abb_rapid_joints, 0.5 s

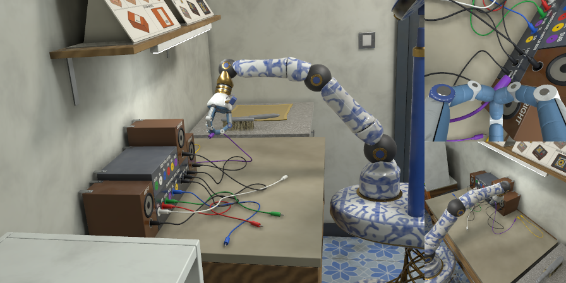R joints -2 33 3 56 31 82 -16, 625 165 177, 12 54 -83, 93 23 28, 1, tips 0 -9 133, 5 3 130, -8 6 133. Torso joints 381. Base. Camera 8 1745 687, 35 -89 -30, -94 -34 -8
MoveAbsJ [-1.8,33.1,2.7,55.7,30.7,82.1,-15.7], vmax, fine, tool0;
g_MoveTo 0.8;
Set_thumb [0.0,-9.1,133.2];
Set_index [5.1,3.2,130.3];
Set_middle [-7.9,6.1,133.3];
Set_torso [381.0];
Set_base [0.0,0.0,0.0];

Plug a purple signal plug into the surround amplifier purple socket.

MoveAbsJ [-1.7,33.1,2.7,55.6,30.8,82.2,-15.8], vmax, fine, tool0;
g_MoveTo 0.0;
Set_thumb [0.0,-1.5,128.0];
Set_index [0.0,-0.1,126.7];
Set_middle [1.0,-1.0,125.8];
Set_base [-11.0,82.9,0.0];
